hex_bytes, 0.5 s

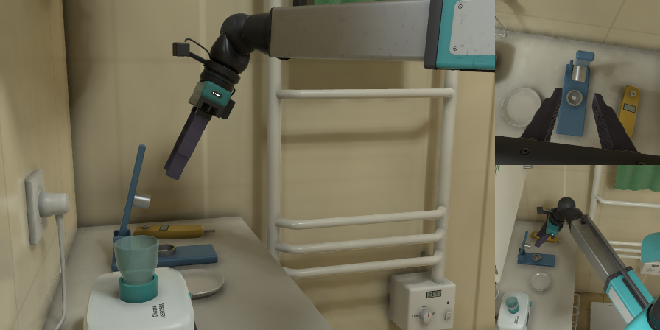R -135 156 860, -46 88 -10, -22 0 98, 48. Camera 331, 0 17 99, 100 0 0

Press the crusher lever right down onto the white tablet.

91D7FE776800800800A08
